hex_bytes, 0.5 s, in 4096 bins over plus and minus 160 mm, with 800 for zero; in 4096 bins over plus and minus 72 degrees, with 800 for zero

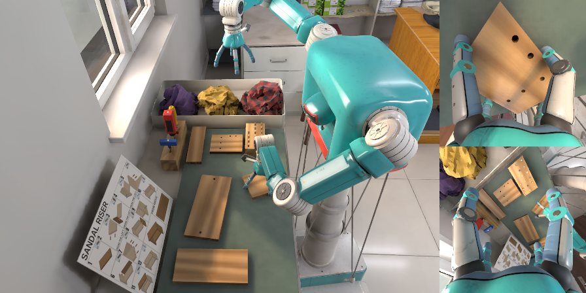R 14 649 1179, 1 100 0, 9 0 -100, 126, tips 0 -73 123, 72 0 123, 0 72 123, -72 0 123. L 110 1066 919, 0 100 0, -31 1 95, 115, tips 0 63 124, 83 0 119, 0 -65 124, -85 0 117. Base. Camera 1090, -5 68 73, 100 7 0

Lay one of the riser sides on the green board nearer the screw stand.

80080080080080080000080080080080080080080080080080080080080080080080080080000F8008B27E38528007C58007987E77C78007CD800800800
